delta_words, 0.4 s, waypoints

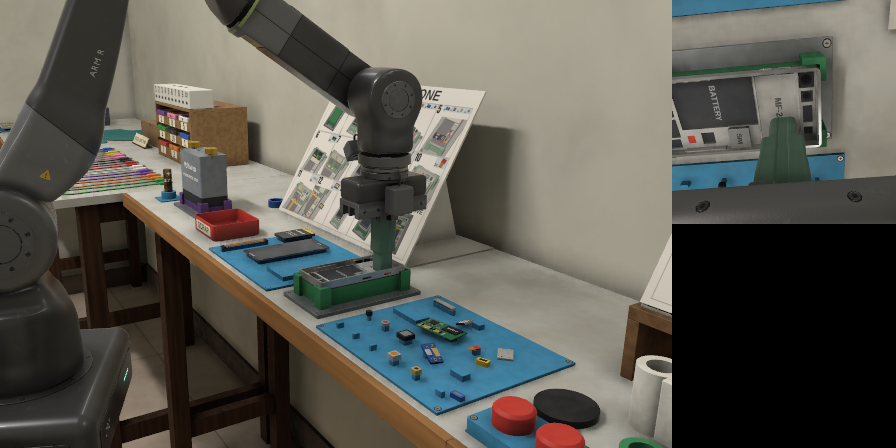R 65 291 853, 0 100 0, 85 0 52, 0. Camera 333, 0 27 96, 100 0 0

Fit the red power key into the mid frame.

R left 2 near 3 cw 1 open 1
